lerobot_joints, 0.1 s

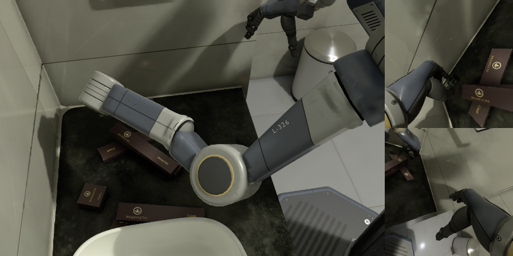R joints -91 27 49 122 -43 -101 16, 363 -5 233, 0 0 -100, 100 0 0, 96, tips 15 -12 123, 21 106 124, 4 106 125, -13 107 122, -28 104 102. L joints 43 52 -64 51 74 -50 -73, 642 289 71, 26 15 -95, -55 84 -2, 8, tips 15 -31 124, 16 -64 125, 7 -45 63, -10 -42 56, -22 -42 51. Torso joints 631. Camera 102 656 799, 36 -49 -79, -81 -59 -1
{"right_j1.pos": -90.9, "right_j2.pos": 26.6, "right_j3.pos": 49.3, "right_j4.pos": 122.0, "right_j5.pos": -43.0, "right_j6.pos": -101.1, "right_j7.pos": 15.7, "right_grip.pos": 100, "right_thumb_x.pos": 14.9, "right_thumb_y.pos": -12.0, "right_thumb_z.pos": 123.1, "right_index_x.pos": 21.1, "right_index_y.pos": 105.6, "right_index_z.pos": 124.2, "right_middle_x.pos": 3.9, "right_middle_y.pos": 106.3, "right_middle_z.pos": 125.3, "right_ring_x.pos": -12.6, "right_ring_y.pos": 106.7, "right_ring_z.pos": 121.6, "right_little_x.pos": -28.2, "right_little_y.pos": 104.3, "right_little_z.pos": 102.2, "left_j1.pos": 43.3, "left_j2.pos": 52.1, "left_j3.pos": -64.3, "left_j4.pos": 50.9, "left_j5.pos": 74.4, "left_j6.pos": -50.2, "left_j7.pos": -73.0, "left_grip.pos": 9, "left_thumb_x.pos": 15.1, "left_thumb_y.pos": -31.0, "left_thumb_z.pos": 124.0, "left_index_x.pos": 15.8, "left_index_y.pos": -64.2, "left_index_z.pos": 124.8, "left_middle_x.pos": 6.5, "left_middle_y.pos": -44.6, "left_middle_z.pos": 63.1, "left_ring_x.pos": -10.1, "left_ring_y.pos": -41.9, "left_ring_z.pos": 56.3, "left_little_x.pos": -21.9, "left_little_y.pos": -41.8, "left_little_z.pos": 51.1, "t1.pos": 631.0}

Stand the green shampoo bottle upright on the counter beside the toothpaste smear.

{"right_j1.pos": -90.9, "right_j2.pos": 26.6, "right_j3.pos": 49.3, "right_j4.pos": 122.0, "right_j5.pos": -43.0, "right_j6.pos": -101.1, "right_j7.pos": 15.7, "right_grip.pos": 100, "right_thumb_x.pos": 14.9, "right_thumb_y.pos": -12.0, "right_thumb_z.pos": 123.1, "right_index_x.pos": 21.1, "right_index_y.pos": 105.6, "right_index_z.pos": 124.3, "right_middle_x.pos": 3.9, "right_middle_y.pos": 106.3, "right_middle_z.pos": 125.3, "right_ring_x.pos": -12.6, "right_ring_y.pos": 106.7, "right_ring_z.pos": 121.6, "right_little_x.pos": -28.2, "right_little_y.pos": 104.3, "right_little_z.pos": 102.2, "left_j1.pos": 45.8, "left_j2.pos": 50.9, "left_j3.pos": -64.3, "left_j4.pos": 56.0, "left_j5.pos": 75.3, "left_j6.pos": -57.5, "left_j7.pos": -65.0, "left_grip.pos": 0, "left_thumb_x.pos": 16.8, "left_thumb_y.pos": -43.2, "left_thumb_z.pos": 120.8, "left_index_x.pos": 17.4, "left_index_y.pos": -52.0, "left_index_z.pos": 121.1, "left_middle_x.pos": 6.6, "left_middle_y.pos": -44.2, "left_middle_z.pos": 63.1, "left_ring_x.pos": -10.5, "left_ring_y.pos": -41.4, "left_ring_z.pos": 56.7, "left_little_x.pos": -21.4, "left_little_y.pos": -41.5, "left_little_z.pos": 51.1, "t1.pos": 631.0}
